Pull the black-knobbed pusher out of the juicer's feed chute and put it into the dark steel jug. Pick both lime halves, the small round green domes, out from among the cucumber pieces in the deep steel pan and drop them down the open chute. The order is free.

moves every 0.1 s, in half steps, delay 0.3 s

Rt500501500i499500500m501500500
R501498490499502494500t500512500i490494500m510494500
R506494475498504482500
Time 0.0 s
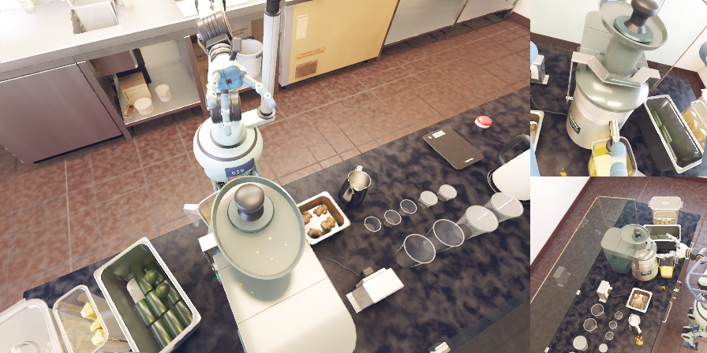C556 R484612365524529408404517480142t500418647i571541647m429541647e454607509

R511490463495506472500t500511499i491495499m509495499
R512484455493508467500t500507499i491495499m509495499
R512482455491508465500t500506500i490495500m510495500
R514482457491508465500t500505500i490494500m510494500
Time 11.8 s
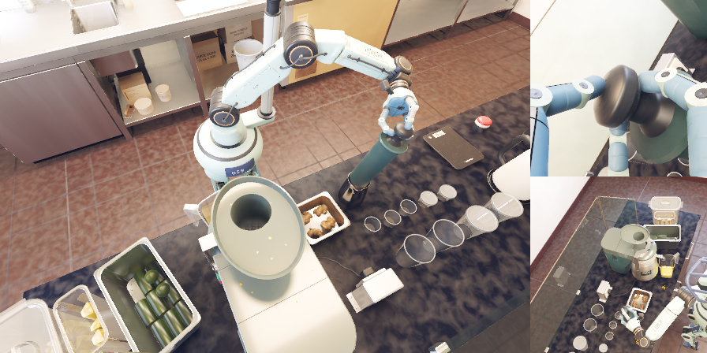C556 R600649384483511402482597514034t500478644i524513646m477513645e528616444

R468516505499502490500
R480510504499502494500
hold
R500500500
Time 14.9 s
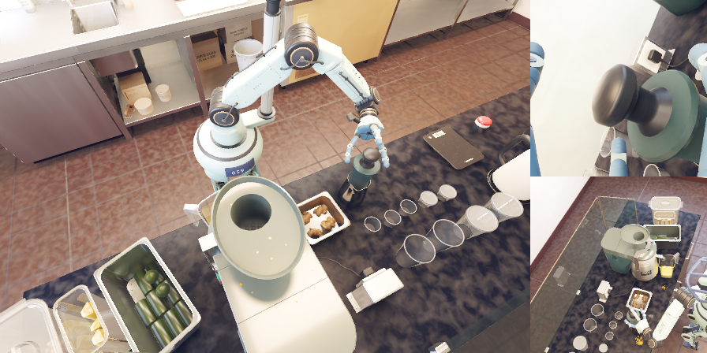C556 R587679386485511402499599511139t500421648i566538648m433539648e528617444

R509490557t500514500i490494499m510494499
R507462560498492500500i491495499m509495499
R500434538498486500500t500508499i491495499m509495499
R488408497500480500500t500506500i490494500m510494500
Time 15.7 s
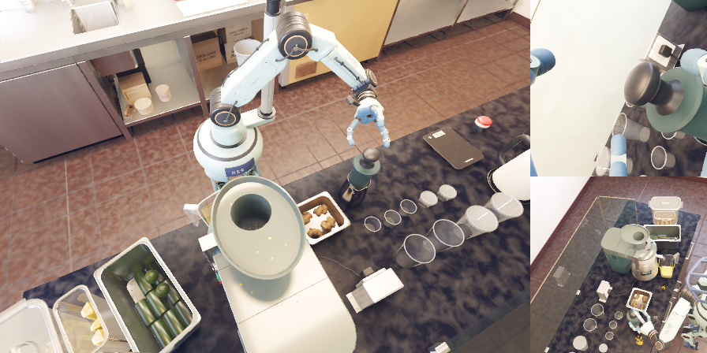C556 R588666396495510401497599510114t500434647i556532646m444532646e520609448

R454420412500476502500t500508500i489494497m511494497
R447428408500478504500t500508500i490494493m510494493
R443434409502478504500t500509500i495497495m505497496
R435438410502478504500t500509500i497498496m503498496
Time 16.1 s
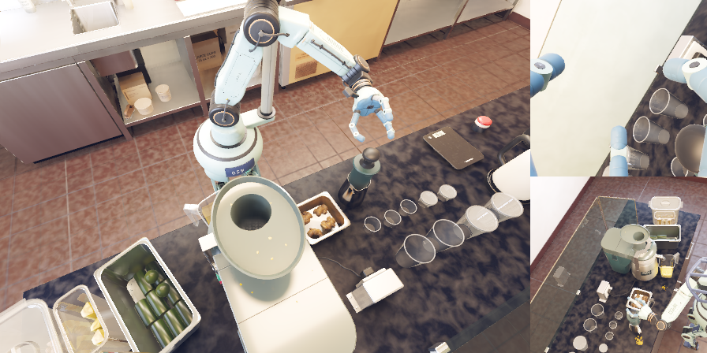C556 R582645381514512402494599511089t500442647i543525646m457525646e496595441

R427442410501480506500t500512494i499499498m501499498
R422446415501482506500t500505498i496498498m504498498
R418448417501482506500t500511499i486492494m514492494
R411450424501484508500t500503496i501500500m500500499
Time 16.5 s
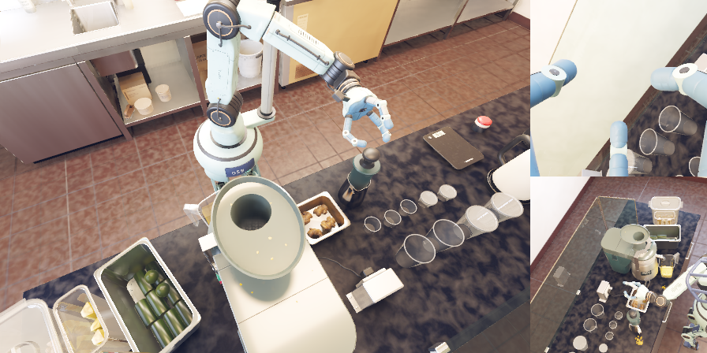C556 R570630360530514406489599511068t500452647i534520641m466520641e472589440

R403450429501484508500t500508497i494496498m506496498
R400452439501486508500t500497498i507504503m493504503
R395454445501486510500t500498498i505503501
R389456454503486512500m494503501
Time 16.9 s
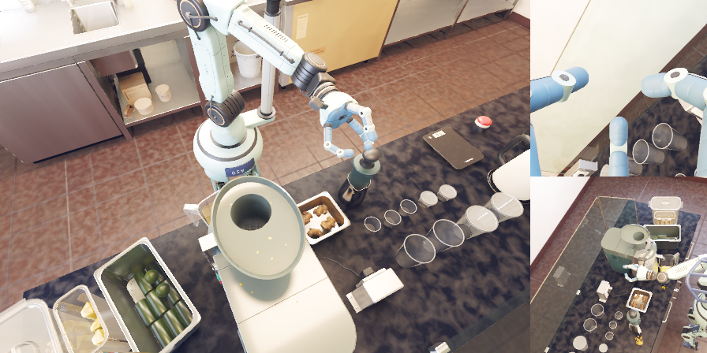C556 R552619343542516411483598510047t500464644i525515637m475515637e457588448

R386462462505486514500m497502500
R383468473507486515500
R378476479512488517500
R376488485516488519500
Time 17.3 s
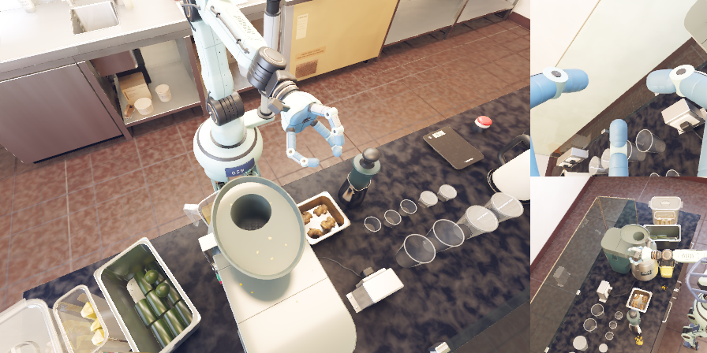C556 R530609331550521416475596509057t500463640i531518639m469518639e456588460

R376500487520488518500
R376514489524490520500
R378528487526490520500
R384542485526492520500
